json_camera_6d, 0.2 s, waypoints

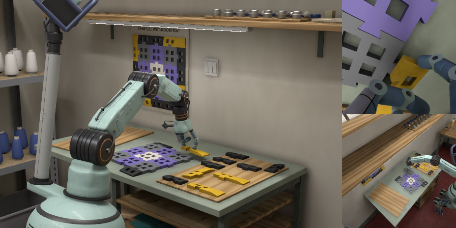R 71 160 2397, 14 93 35, 74 -33 58, 54, tips 0 28 103, 34 17 146, -34 16 147. Base. Camera 749, 0 -97 -23
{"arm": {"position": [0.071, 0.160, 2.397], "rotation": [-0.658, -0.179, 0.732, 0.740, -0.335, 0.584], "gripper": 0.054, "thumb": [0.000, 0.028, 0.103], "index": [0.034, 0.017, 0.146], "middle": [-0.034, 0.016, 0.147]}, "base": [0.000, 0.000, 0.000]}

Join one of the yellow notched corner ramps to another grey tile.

{"arm": {"position": [0.070, 0.161, 2.399], "rotation": [-0.658, -0.176, 0.732, 0.738, -0.344, 0.581], "gripper": 0.039, "thumb": [0.000, 0.028, 0.102], "index": [0.014, 0.015, 0.141], "middle": [-0.012, 0.014, 0.141]}, "base": [0.000, 0.000, 0.000]}
